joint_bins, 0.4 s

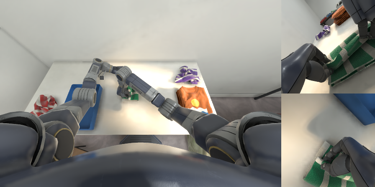R joints -23 40 -32 66 26 -92 -37, 409 94 38, 1 -47 -89, 0 89 -47, 3, tips 18 32 125, 21 50 126, 7 50 125, -13 48 122, -28 50 110. L joints 15 52 -20 22 76 -88 -108, 575 118 34, 0 -41 -91, 0 91 -41, 0, tips 15 -38 124, 22 -51 126, 2 -47 126, -13 -47 122, -27 -49 109. Torso joints 624. Base. Head 0 62. Camera 98 1 666, 47 0 -88, 0 -100 0

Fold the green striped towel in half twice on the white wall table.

128 128 128 128 128 128 128 0 128 128 128 128 128 128 128 128 128 128 128 128 128 128 128 130 129 128 127 127 126 126 30 124 164 143 130 98 137 126 105 133 127 111 129 126 111 129 128 128 128 128 128 128
